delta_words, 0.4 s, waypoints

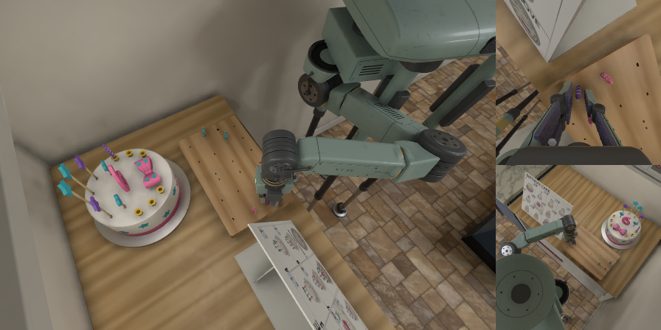R 68 664 249, 0 100 0, -100 0 -2, 21. Base. Camera 1591, 1 88 47, 100 -1 0

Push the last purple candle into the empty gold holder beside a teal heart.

R right 0 close 21 B500500500
